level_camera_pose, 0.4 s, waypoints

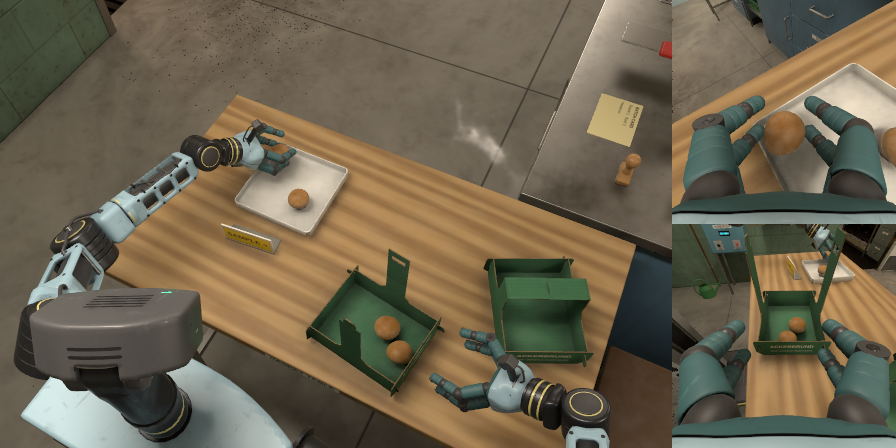R 170 989 342, -74 40 54, 59 0 81, 79, tips 18 -48 131, 19 48 131, -19 48 131, -19 -48 132. L -164 1099 904, 68 54 49, 50 15 -86, 40, tips 19 29 131, 19 -27 131, -19 -30 131, -19 30 131. Base. Camera 1159, -3 85 53, 100 3 0
R542747336426540554559500581079t500500500i500500500m500500500r500500500 L459775476568554549550515414040t500500500i500500500m500500500r500500500 B500500500

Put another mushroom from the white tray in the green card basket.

R542747335426540554559500581080t500501500i500500499m500501499 L459767476568554549550515414042t500501500i500498500m500503499r500497499
